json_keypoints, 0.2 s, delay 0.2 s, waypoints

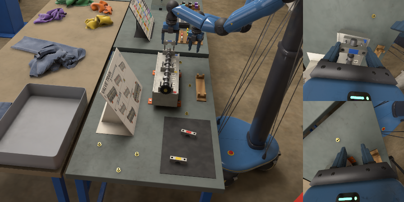R 436 -119 129, 0 0 -100, -94 35 0, 44. L 599 -46 208, 0 0 -100, -100 -1 0, 76. Base. Camera 588 1606 1057, 5 -78 -63, -99 -9 4
{"right": {"points": [435.8, -118.8, 249.2, 465.9, -130.2, 129.2, 405.6, -107.8, 129.2]}, "left": {"points": [599.3, -46.0, 327.6, 551.5, -46.2, 207.6, 647.2, -44.8, 207.6]}, "base": [0.0, 0.0, 0.000]}

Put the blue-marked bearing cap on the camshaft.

{"right": {"points": [435.9, -119.2, 249.5, 465.8, -129.7, 129.4, 405.2, -107.8, 129.7]}, "left": {"points": [600.1, -46.6, 328.1, 556.3, -46.6, 208.1, 644.0, -45.4, 208.1]}, "base": [0.1, -0.8, -0.001]}
